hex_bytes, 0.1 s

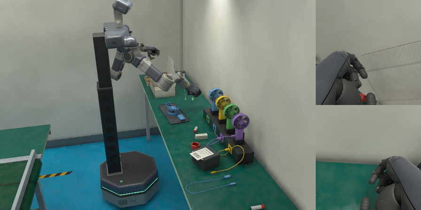R 254 951 2156, 8 91 40, 98 0 -20, 16, tips 17 25 106, 17 68 108, 7 43 74, -10 40 66, -22 39 59. L -41 746 2536, 46 88 -7, -78 37 -51, 17, tips 17 -25 106, 17 -70 108, 6 -44 74, -10 -40 66, -22 -39 59. Base. Camera 1051, -2 43 90, 100 4 0

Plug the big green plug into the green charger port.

8E87EF8D38407FB76CD5D800800800800800800800800800800800800800800800800800800800800800D1D800800800800800800800800800800800800800800800800800800
